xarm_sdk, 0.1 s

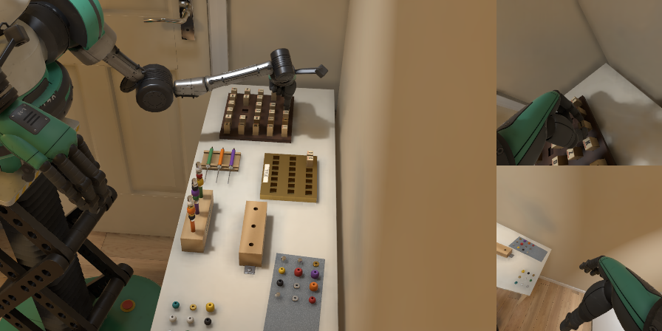R 368 -307 479, -1 0 -100, 100 0 -1, 96, tips 15 -12 123, 21 106 124, 4 106 125, -13 107 122, -28 104 102. L 466 558 46, 0 0 -100, 22 -98 0, 3, tips 15 -33 124, 16 -59 125, 7 -43 72, -10 -40 64, -21 -39 57. Base. Camera 795 -789 1036, -24 71 -66, 95 31 0
right.set_servo_cartesian([367.6, -307.3, 478.9, -179.5, -0.1, 90.0])
right.set_gripper_position(850)
right.move_thumb(15.0, -12.1, 123.1)
right.move_index(21.1, 105.7, 124.2)
right.move_middle(4.0, 106.3, 125.3)
right.move_ring(-12.5, 106.7, 121.6)
right.move_little(-28.1, 104.4, 102.2)
left.set_servo_cartesian([465.9, 557.6, 46.3, 180.0, 0.0, 12.5])
left.set_gripper_position(27)
left.move_thumb(14.8, -33.2, 124.5)
left.move_index(15.6, -59.1, 125.4)
left.move_middle(6.7, -43.4, 72.1)
left.move_ring(-9.9, -40.1, 63.8)
left.move_little(-21.1, -39.2, 57.4)
base.move(0.0, 0.0, 0.0)

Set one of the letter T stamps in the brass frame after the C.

right.set_servo_cartesian([367.6, -307.4, 478.9, -179.5, -0.1, 90.0])
right.move_thumb(14.9, -12.0, 123.1)
left.set_servo_cartesian([466.0, 557.5, 57.7, 180.0, 0.0, 12.5])
left.set_gripper_position(0)
left.move_thumb(16.3, -48.6, 119.5)
left.move_index(17.7, -45.1, 120.6)
left.move_middle(6.7, -43.3, 69.2)
left.move_ring(-9.9, -40.1, 60.8)
left.move_little(-20.1, -39.2, 55.1)
base.move(0.0, 0.1, 0.0)
